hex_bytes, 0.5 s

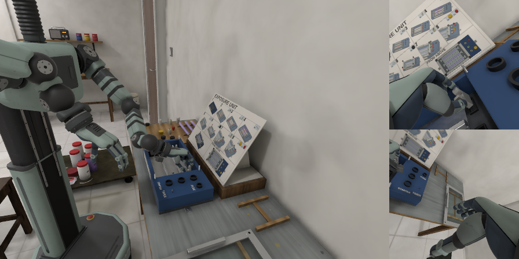R -223 318 463, 0 100 0, 99 0 -16, 81, tips 13 -8 104, 18 87 105, 3 87 105, -11 87 102. L -11 517 728, 41 91 -10, -85 34 -41, 12, tips 11 -22 104, 12 -55 105, 5 -37 53, -8 -37 47. Base. Camera 1376, 2 42 91, 100 -4 0

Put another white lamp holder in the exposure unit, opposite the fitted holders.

8008008008008008000008008008008008008008008008008008008007B283E83178D8157ECFFF81080180A800800800800800800800800800800800800
